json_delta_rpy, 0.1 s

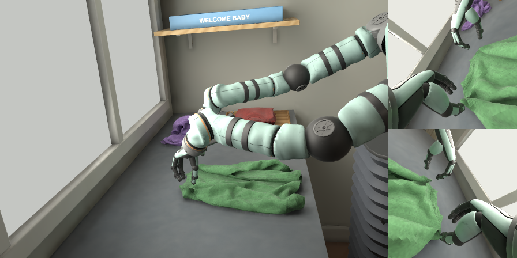R 670 -33 844, 3 2 -100, 77 63 3, 32, tips 13 17 105, 18 62 105, 4 62 105. L 664 135 844, 0 1 -100, -84 54 0, 32, tips 13 -17 104, 18 -61 105, 3 -62 106. Base. Camera 438 987 1290, 21 -92 -32, -98 -19 -9

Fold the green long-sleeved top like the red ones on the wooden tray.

{"right": {"position": {"x": -4.6, "y": -3.5, "z": 5.2}, "rotation": {"roll": -0.3, "pitch": 0.3, "yaw": 1.8}}, "left": {"position": {"x": -4.2, "y": 3.9, "z": 5.5}, "rotation": {"roll": -0.1, "pitch": -0.1, "yaw": -2.2}, "grip": 0.40}}
